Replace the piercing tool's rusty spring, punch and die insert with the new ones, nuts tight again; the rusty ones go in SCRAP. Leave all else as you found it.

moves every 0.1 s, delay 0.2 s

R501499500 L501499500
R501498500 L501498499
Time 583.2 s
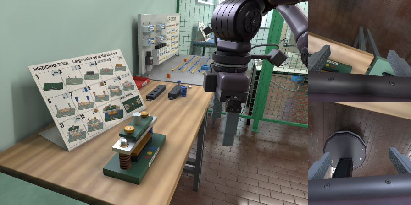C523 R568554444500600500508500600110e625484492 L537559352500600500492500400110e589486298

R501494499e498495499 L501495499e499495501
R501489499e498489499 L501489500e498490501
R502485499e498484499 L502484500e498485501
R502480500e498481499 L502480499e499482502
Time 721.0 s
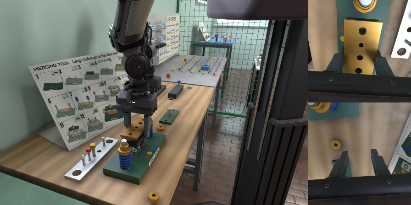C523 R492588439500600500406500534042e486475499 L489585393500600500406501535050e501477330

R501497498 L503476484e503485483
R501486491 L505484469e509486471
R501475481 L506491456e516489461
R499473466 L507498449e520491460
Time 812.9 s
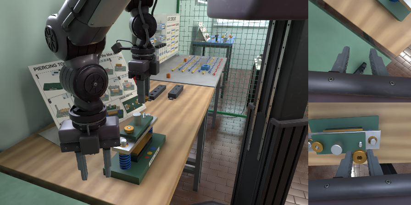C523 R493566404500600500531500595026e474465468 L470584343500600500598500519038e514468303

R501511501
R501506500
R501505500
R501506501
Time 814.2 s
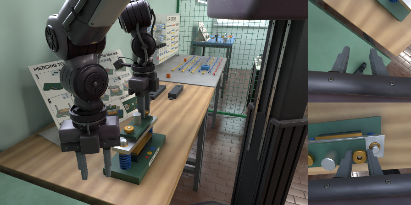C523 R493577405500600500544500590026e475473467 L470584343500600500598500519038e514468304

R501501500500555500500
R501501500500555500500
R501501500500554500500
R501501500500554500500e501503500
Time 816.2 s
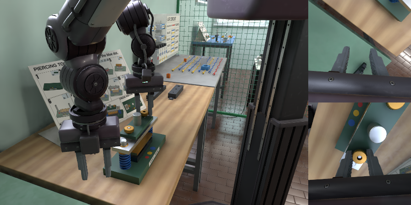C523 R493577405500600500400500498026e478482471 L470584343500600500598500519038e514468304

R501500500500553500500
R501500500500550500514e503508503
R501500500500531500511
R501500500500507500500
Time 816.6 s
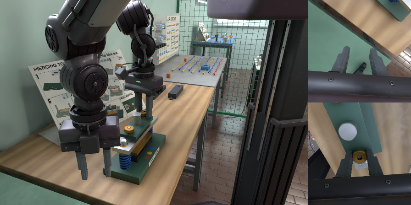C523 R493577405500600500423500564026e478483472 L470584343500600500598500519038e514468303

R501499500500479500500
R501499501500457500500
R501499501500448500500e495487495
R501500501500446500500
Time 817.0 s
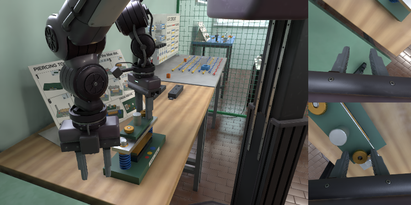C523 R493577404500600500426500567038e478483472 L470584343500600500598500519038e514468303

R501499501500446500500e495485493
R501499500500446500500
R501499500500447500500
R501499501500447500500e497486492
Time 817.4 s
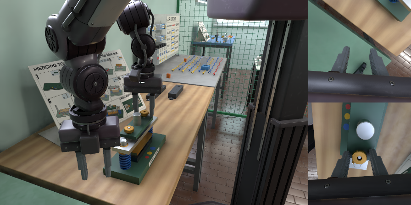C523 R493577405500600500400500491037e476476468 L470584343500600500598500519038e514468303

R501500501499446500500
R501500501499446500500e497482491
R501499501500447500500
R501499501500447500500
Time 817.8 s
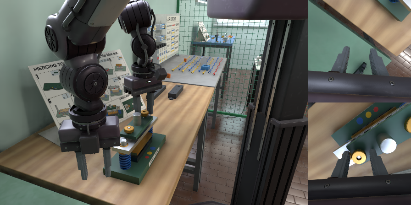C523 R493578405500600500439500420037e475469465 L470584343500600500598500519038e514468303

R501499501500446500500
R501499501500446500500
R501499500500447500500e499491494
R501500501499447500500
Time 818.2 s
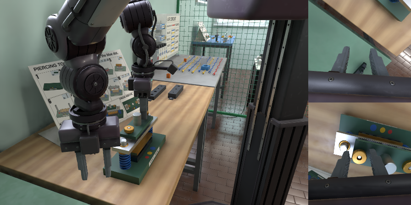C523 R493577405500600500507500400037e474464462 L470584343500600500598500519038e514468303

R501500502499446500500e500498499 Le499501502
R500499500500446500500e499500500
R500500501500447500500e500502500 Le499502501
R501499501500447500500e499501502
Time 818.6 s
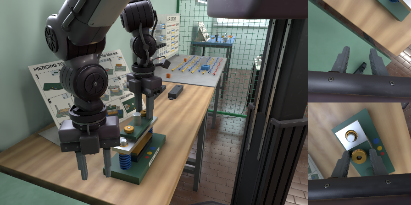C523 R493577405500600500578500438037e474461459 L470584343500600500598500519038e514468304

R501499501500447500500e500499500
R501500500499446500500e500501501 Le499501502
R501500500499446500500e500500500 Le499502502
R501500501500447500500e500501500
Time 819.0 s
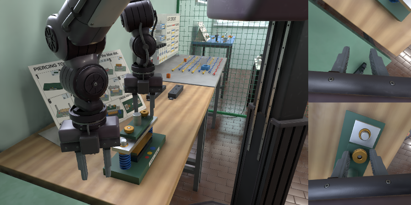C523 R493577405500600501599500515037e474461459 L470584343500600500598500519038e514468303

R501499501500447501500
R501499501500450500483
R501499501500469500500
R501499501500490500500
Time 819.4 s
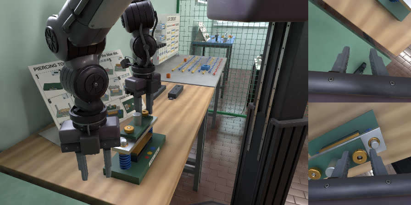C523 R493578404500600500556500583037e474460458 L470584343500600500598500519038e515469303

hold
hold
L501499501
hold
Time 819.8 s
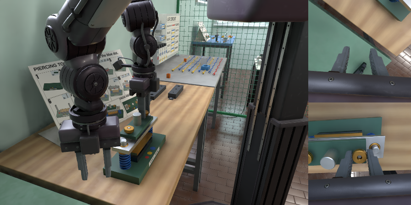C523 R493577405500600500531500595027e474458456 L470584343500600500598500519038e514469303

R500499500500500500490
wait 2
R500499500500523500500
R501499500500546500500
R501499500500553501500
R501499500500554500500
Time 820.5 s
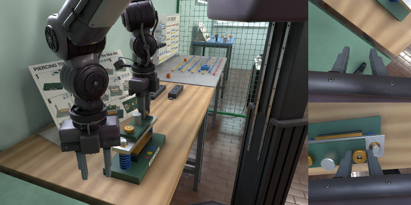C523 R493577405500600500545499590026e474459457 L470584343500600500598500519038e514469303

R501499500500554500500
R501499500500553500500
R501499500500553500500
R501499500500553500500
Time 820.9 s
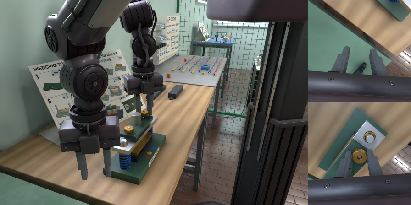C523 R493578405500600501598500518026e474469464 L470584343500600500598500519038e515469303

R501499500500554500500
R501499500500554501500
R501499500500554500500e504512507
R501499500500553500500
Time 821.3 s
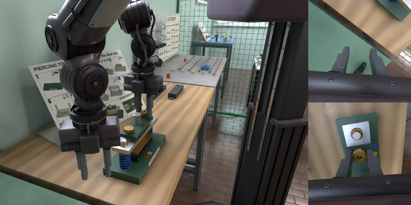C523 R493578405500600500586500449026e475474467 L470584343500600500598500519038e515469303

R501499500500553501500
R501499500500554501500
R501499500500554500500e503508503
R501499500500553500500e500500498
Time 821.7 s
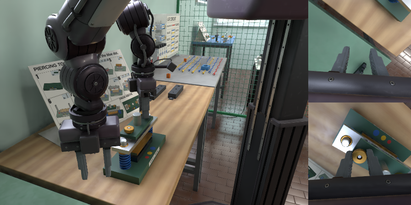C523 R493578405500600500510500401026e478482471 L470584343500600500598500519038e514469303

R501499500500553500500e499498499
R501499500500553500500e499497498
R501499500500553500500
R501499500500554500500e499498499
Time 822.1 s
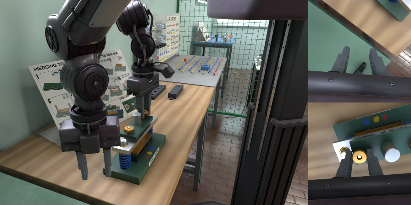C523 R493578405500600500434500425026e478482472 L470584343500600500598500519038e514469303

R501499500500554500500
R501499500500553500500e500500499
R501499500500554500500e499498499
R501499499500554500500e498496498
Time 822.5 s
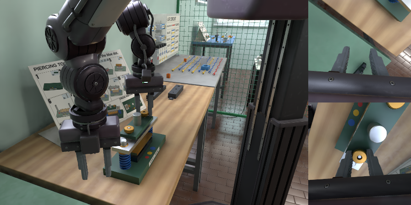C523 R493578405500600500401500487026e478483472 L470584343500600500598500519038e514469303

R501498500500553500500e499498500
R501499500500550500514
R500499500500531500511
R500499500500507500500
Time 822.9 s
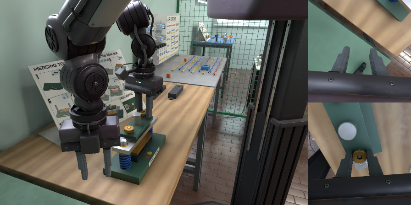C523 R493578405500600500423500564026e478482471 L470584343500600500598500519038e514469303

R500499500500479500500
R500500500500456500500e496489494
R502500500500447500500
R502499501500446500500e495485494
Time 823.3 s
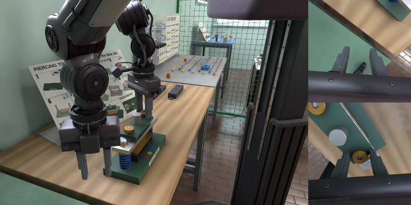C523 R493578405500600500426500567038e478481471 L470584343500600500598500519038e514469303

R501499501500447500500
R501499501500447500500
R501500501500446500500e496484492
R501500501500447500500
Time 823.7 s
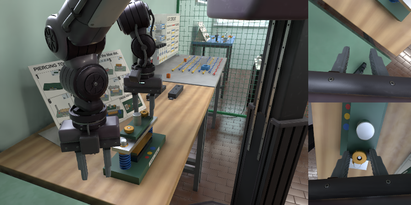C523 R493578404500600500400500501037e476477469 L470584343500600500598500519038e514469303

R501499501500447500500
R501499501500446500500e497483491
R501499501500446500500
R501499501500446500500
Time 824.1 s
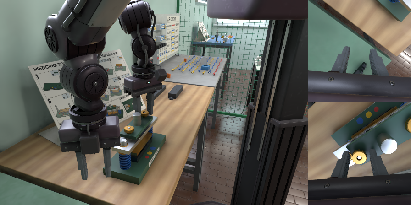C523 R493578404500600500431500427037e475470465 L470584343500600500598500519038e514469303

R501500501500447500500e499484489
R501500500499447500500e500492495
R501499500499446500500e500496499
R501499502500446500500e500500500 Le498502502
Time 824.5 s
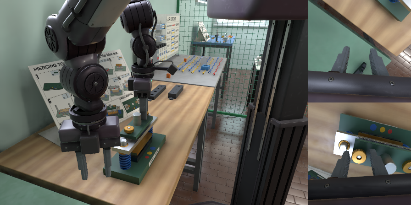C523 R493578405500600500507500400037e474463460 L470584343500600500598500519038e514469303

R501499501500447500500e500498499
R501499500500447500500e500499499 Le498501502
R500499500500446500500e500501500 Le499501502
R501500501500447500500e500500500
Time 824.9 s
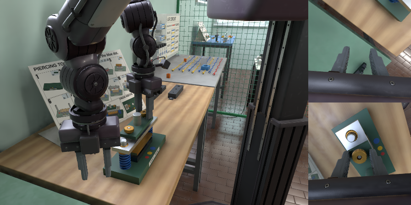C523 R493578405500600500578500437037e474462459 L470584343500600500598500519038e514469303

R501500501500447500500e500501501 Le498502502
R501500501500446500500e499499500
R500499501500446500500e499498501
R501499501500446500500e500502502
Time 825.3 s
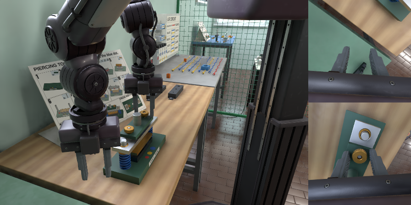C523 R493578404500600500599500515037e474462459 L470584343500600500598500519038e514469303

R501500501500447500500e500499499
R501500501500451500483
R501499500500469500500
R501499500500489500500
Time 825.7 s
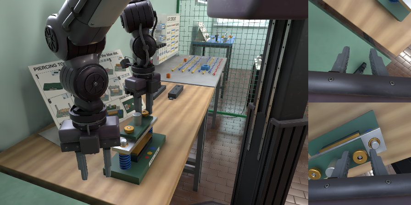C523 R493578405500600500556500583037e474462459 L470584343500600500598500519038e514468303

hold
hold
hold
hold
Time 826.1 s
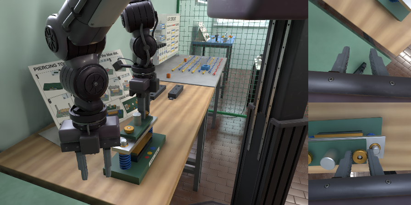C523 R493578405500600501531499595027e474459457 L470584343500600500598500519038e514468303

hold
R500499500499500500490
hold
hold
R500499500500523501500
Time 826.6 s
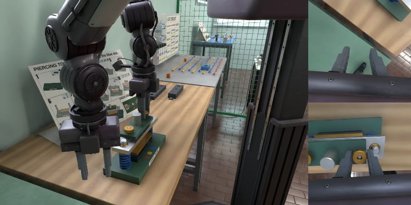C523 R493578405500600500531499595027e474459457 L470584343500600500598500519038e514468303

R500499500500546501500
R500499500499554500500
R500499500499554500500
R501499500500554501500
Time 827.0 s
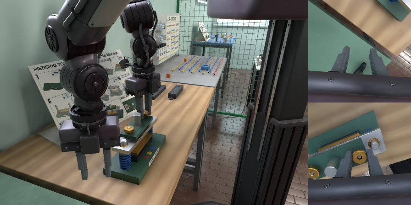C523 R493578405500600501569499573027e474462459 L470584343500600500598500519038e514468303

R501499500500554501500
R501499500499554500500
R501499500500554500500
R501499500500554501500
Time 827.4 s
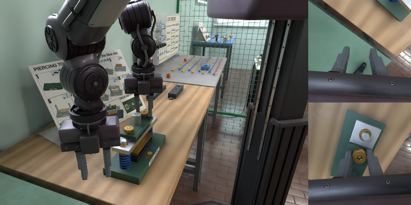C523 R493578405500600500600500498027e475470465 L470584343500600500598500519038e514468303

R501499500500553501500
R501499500500553500500e503511506
R501499500500554500500
R501499500500554501500
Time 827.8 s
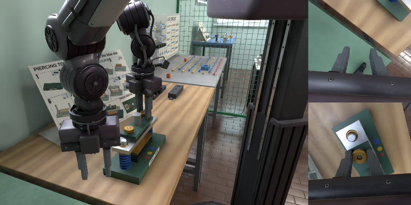C523 R493578405500600500566500425027e476478469 L470584343500600500598500519038e514468303

R501499500500553500500
R501499500500553500500e501503500
R501499500500554500500e499498498
R501499500500554500500e499498499
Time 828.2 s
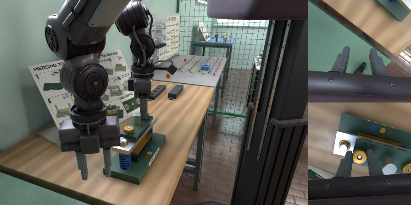C523 R493578405500600500490500401027e478483472 L470584343500600500598500519038e514468303

R501499500500553500500e500500499
R501499500500553500500e499498498
R501498500500554500500e500500498
R501498500500554500500e501502500
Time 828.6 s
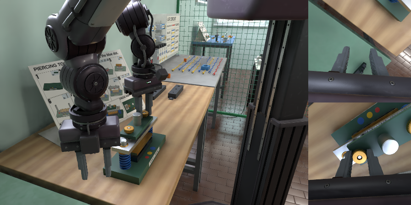C523 R493578405500600500420500440027e478483472 L470584343500600500598500519038e514469303

R501498500500553500500e500499499
R501498500500553500500e499498498
R501498500500554500500e499498498
R501498500500554500500e501503500
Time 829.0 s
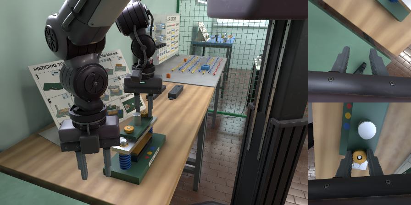C523 R493578405500600500402500518027e478483472 L470584343500600500598500519038e514468303

R500498500500550500514
R500499500500531500510
R500499500500507500500
R500499500500479500500e497492497
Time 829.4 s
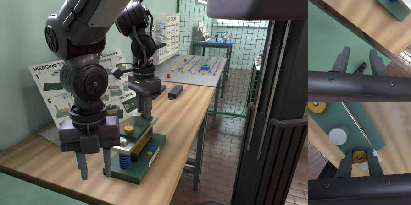C523 R493578405500600500441500580027e479485472 L470584343500600500598500519038e514469303

R501500500500456500500
R501500501500447500500
R502500502500446500500e495486494
R501499501500447500500
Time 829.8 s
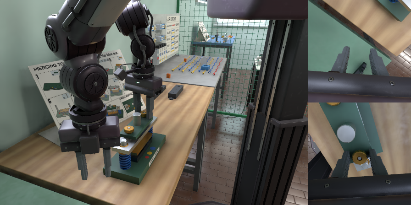C523 R493578404500600500409500541037e478481471 L470584343500600500598500519038e514468303

R501499501500447500500
R501499501500447500500e496485493
R501499501500447500500
R501499501500446500500
